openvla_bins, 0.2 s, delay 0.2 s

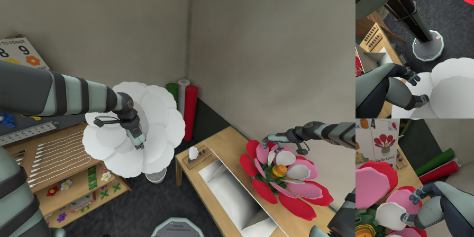R 480 156 612, 15 80 58, -63 -38 68, 31, tips 13 17 104, 20 60 105, 5 60 105, -9 34 53. L -182 96 508, -31 32 89, -58 -81 9, 31, tips 13 -18 104, 20 -61 106, 5 -61 105, -8 -34 55. Base. Camera 825, 0 -71 -71

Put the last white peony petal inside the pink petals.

101 126 135 126 147 147 99 128 128 128 128 128 128 128 128 128 128 128 129 128 128 128 128 128 128 99 128 128 128 128 128 128 128 128 128 128 128 128 128 128 128
